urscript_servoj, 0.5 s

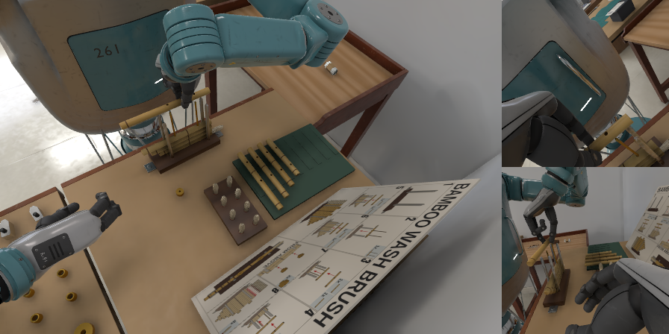R joints 97 59 -109 93 151 -71 -40, 375 -204 133, -71 27 -65, 35 94 0, 28, tips 15 26 124, 24 68 126, 6 68 125. L joints 83 15 -73 112 118 -102 -76, 274 37 171, -1 1 -100, 100 0 -1, 2, tips 15 -35 124, 16 -58 126, 7 -44 63. Torso joints 263. Base. Camera 678 -138 586, -39 39 -84, 60 79 9
servoj([1.6980, 1.0262, -1.8977, 1.6308, 2.6305, -1.2405, -0.7001]) # right
rq_move(182) # right
set_thumb([0.015, 0.026, 0.124]) # right
set_index([0.024, 0.068, 0.126]) # right
set_middle([0.006, 0.068, 0.125]) # right
servoj([1.4533, 0.2536, -1.2732, 1.9506, 2.0680, -1.7801, -1.3348]) # left
rq_move(251) # left
set_thumb([0.015, -0.035, 0.124]) # left
set_index([0.016, -0.058, 0.126]) # left
set_middle([0.007, -0.044, 0.063]) # left
set_torso([0.263])
set_base([0.000, 0.000, 0.0000])

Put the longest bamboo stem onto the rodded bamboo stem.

servoj([1.6956, 1.0258, -1.8980, 1.6291, 2.6309, -1.2402, -0.7025]) # right
set_index([0.024, 0.068, 0.125]) # right
servoj([1.4345, 0.2865, -1.2807, 1.9380, 2.0879, -1.7498, -1.3650]) # left
rq_move(255) # left
set_thumb([0.016, -0.050, 0.119]) # left
set_index([0.019, -0.042, 0.120]) # left
set_middle([0.006, -0.044, 0.063]) # left
set_base([0.000, 0.000, 0.0001])
